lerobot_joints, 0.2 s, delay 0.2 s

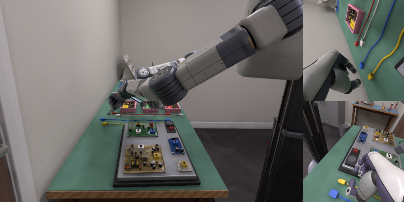R joints 55 26 -72 63 103 -94 -70, 455 -131 88, -44 -18 -88, -38 92 0, 9, tips 17 29 106, 18 62 107, 6 44 73, -10 40 65, -21 39 59. L joints 53 9 -73 58 26 -30 -19, 710 -19 76, 60 21 -77, -34 94 0, 8, tips 15 -30 124, 15 -62 125, 6 -43 74, -10 -40 66, -22 -39 60. Torso joints 790. Base. Camera 219 829 442, 28 -91 -30, -95 -31 3
{"right_j1.pos": 54.6, "right_j2.pos": 25.5, "right_j3.pos": -71.8, "right_j4.pos": 63.3, "right_j5.pos": 103.1, "right_j6.pos": -93.9, "right_j7.pos": -70.3, "right_grip.pos": 9, "right_thumb_x.pos": 17.3, "right_thumb_y.pos": 29.0, "right_thumb_z.pos": 105.6, "right_index_x.pos": 18.0, "right_index_y.pos": 61.6, "right_index_z.pos": 107.0, "right_middle_x.pos": 6.1, "right_middle_y.pos": 43.6, "right_middle_z.pos": 73.3, "right_ring_x.pos": -9.7, "right_ring_y.pos": 40.3, "right_ring_z.pos": 65.3, "right_little_x.pos": -20.9, "right_little_y.pos": 39.1, "right_little_z.pos": 59.0, "left_j1.pos": 52.9, "left_j2.pos": 8.8, "left_j3.pos": -73.2, "left_j4.pos": 57.6, "left_j5.pos": 26.4, "left_j6.pos": -30.4, "left_j7.pos": -19.2, "left_grip.pos": 8, "left_thumb_x.pos": 15.2, "left_thumb_y.pos": -30.3, "left_thumb_z.pos": 124.5, "left_index_x.pos": 15.5, "left_index_y.pos": -62.3, "left_index_z.pos": 125.4, "left_middle_x.pos": 6.1, "left_middle_y.pos": -43.3, "left_middle_z.pos": 74.1, "left_ring_x.pos": -9.7, "left_ring_y.pos": -40.5, "left_ring_z.pos": 66.0, "left_little_x.pos": -21.5, "left_little_y.pos": -39.1, "left_little_z.pos": 59.6, "t1.pos": 789.8, "forward.pos": 0.0, "left.pos": 0.0, "turn_left.pos": 0.0}

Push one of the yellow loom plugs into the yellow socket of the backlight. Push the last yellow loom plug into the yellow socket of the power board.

{"right_j1.pos": 52.5, "right_j2.pos": 22.5, "right_j3.pos": -72.4, "right_j4.pos": 56.6, "right_j5.pos": 101.0, "right_j6.pos": -92.1, "right_j7.pos": -75.3, "right_grip.pos": 8, "right_thumb_x.pos": 17.3, "right_thumb_y.pos": 30.6, "right_thumb_z.pos": 106.7, "right_index_x.pos": 17.9, "right_index_y.pos": 63.7, "right_index_z.pos": 107.3, "right_middle_x.pos": 6.0, "right_middle_y.pos": 43.9, "right_middle_z.pos": 73.9, "right_ring_x.pos": -9.7, "right_ring_y.pos": 40.5, "right_ring_z.pos": 66.2, "right_little_x.pos": -21.5, "right_little_y.pos": 39.0, "right_little_z.pos": 58.9, "left_j1.pos": 52.0, "left_j2.pos": 7.5, "left_j3.pos": -73.3, "left_j4.pos": 54.2, "left_j5.pos": 25.9, "left_j6.pos": -27.6, "left_j7.pos": -19.6, "left_grip.pos": 8, "left_thumb_x.pos": 15.4, "left_thumb_y.pos": -30.3, "left_thumb_z.pos": 124.5, "left_index_x.pos": 15.2, "left_index_y.pos": -63.0, "left_index_z.pos": 125.5, "left_middle_x.pos": 6.0, "left_middle_y.pos": -43.7, "left_middle_z.pos": 74.1, "left_ring_x.pos": -9.7, "left_ring_y.pos": -40.5, "left_ring_z.pos": 66.1, "left_little_x.pos": -20.5, "left_little_y.pos": -39.1, "left_little_z.pos": 59.3, "t1.pos": 789.8, "forward.pos": 0.0, "left.pos": -0.1, "turn_left.pos": 0.0}
